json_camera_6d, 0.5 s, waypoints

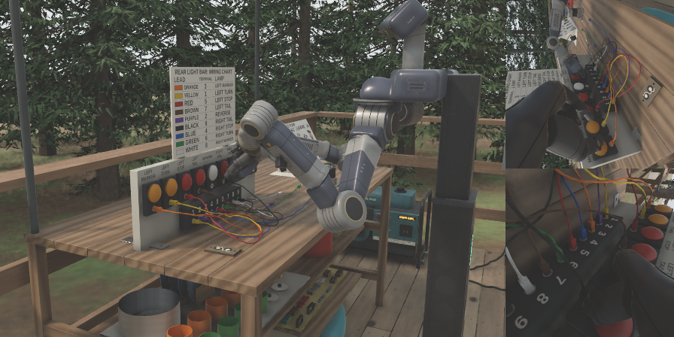R -84 48 1864, -63 48 61, -44 42 -79, 0, tips 16 37 124, 16 59 125, 7 45 63, -10 43 56, -22 42 51. L -53 11 1286, -63 62 46, -46 18 -87, 13, tips 15 -27 124, 15 -67 126, 6 -44 74, -10 -41 66, -21 -39 59. Base. Camera 556, 0 -98 -20
{"right": {"position": [-0.084, 0.048, 1.864], "rotation": [0.638, 0.768, 0.057, -0.441, 0.425, -0.791], "gripper": 0.000, "thumb": [0.016, 0.037, 0.124], "index": [0.016, 0.059, 0.125], "middle": [0.007, 0.045, 0.063], "ring": [-0.010, 0.043, 0.056], "little": [-0.022, 0.042, 0.051]}, "left": {"position": [-0.053, 0.011, 1.286], "rotation": [0.624, 0.761, -0.179, -0.464, 0.176, -0.868], "gripper": 0.013, "thumb": [0.015, -0.027, 0.124], "index": [0.015, -0.067, 0.126], "middle": [0.006, -0.044, 0.074], "ring": [-0.010, -0.041, 0.066], "little": [-0.021, -0.039, 0.059]}, "base": [0.000, 0.000, 0.000]}

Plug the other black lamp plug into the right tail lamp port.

{"right": {"position": [-0.090, 0.046, 1.869], "rotation": [0.642, 0.764, 0.056, -0.439, 0.428, -0.790], "gripper": 0.000, "thumb": [0.019, 0.063, 0.111], "index": [0.021, 0.031, 0.112], "middle": [0.007, 0.045, 0.063], "ring": [-0.011, 0.043, 0.055], "little": [-0.021, 0.041, 0.052]}, "left": {"position": [-0.053, 0.011, 1.287], "rotation": [0.624, 0.761, -0.180, -0.464, 0.175, -0.868], "gripper": 0.014, "thumb": [0.015, -0.027, 0.124], "index": [0.015, -0.067, 0.126], "middle": [0.006, -0.044, 0.074], "ring": [-0.010, -0.041, 0.065], "little": [-0.021, -0.038, 0.059]}, "base": [0.000, 0.000, 0.000]}
